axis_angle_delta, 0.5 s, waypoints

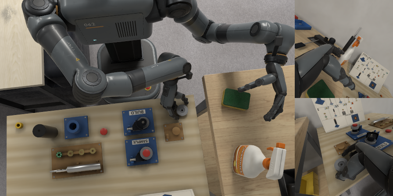R 399 231 16, 42 53 -74, 72 -69 -8, 40, tips 17 8 124, 27 85 125, 6 44 75, -13 40 66. L 444 426 286, 53 -79 -33, -83 -56 0, 96, tips 17 13 122, 29 -106 124, 6 -107 125, -18 -107 121. Camera 539 76 1013, -20 2 -98, 12 99 0

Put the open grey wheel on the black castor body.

right position: 0.0 0.1 -0.7; rotation: 0.62 -0.52 0.59 0.2; gripper: 3.7; thumb: 0.0 0.2 0.0; index: 0.0 -0.4 0.0; middle: 0.0 0.0 0.1; ring: 0.0 0.0 -0.1
left position: 0.0 0.0 0.0
